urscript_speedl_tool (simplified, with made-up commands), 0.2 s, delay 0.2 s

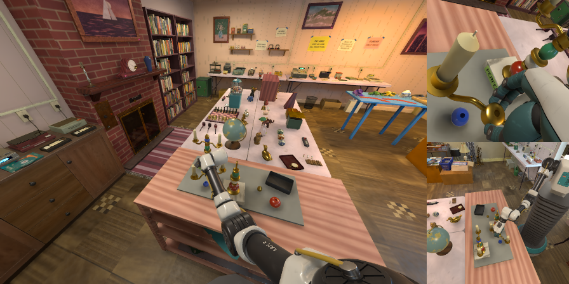R -26 641 587, 1 100 -1, -37 1 93, 24, tips 15 26 124, 24 66 125, 6 65 125, -10 43 56, -22 42 50. Base. Camera 1556, 0 58 81, 100 0 0

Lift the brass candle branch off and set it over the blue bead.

speedl(in_tool([0.009, 0.003, 0.061, -0.01, -0.02, -0.01]), a=5)
rq_move(229)
set_thumb([0.000, 0.000, 0.000])
set_index([0.000, 0.000, 0.000])
set_middle([0.000, 0.000, 0.000])
set_ring([0.000, 0.000, 0.000])
set_little([0.000, 0.000, 0.000])
set_base([0.000, 0.000, 0.00])
